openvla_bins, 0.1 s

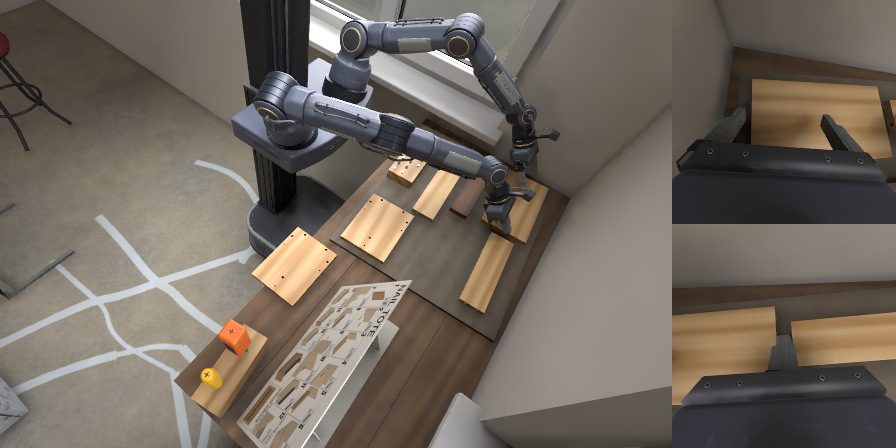R 529 16 1131, 43 73 53, -55 68 -49, 0. L 654 -153 1241, 34 84 43, -62 54 -58, 110. Base. Camera 970, 9 -53 -84

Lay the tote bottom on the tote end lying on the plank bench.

128 130 131 128 129 128 0 128 130 131 128 128 128 254 128 128 128
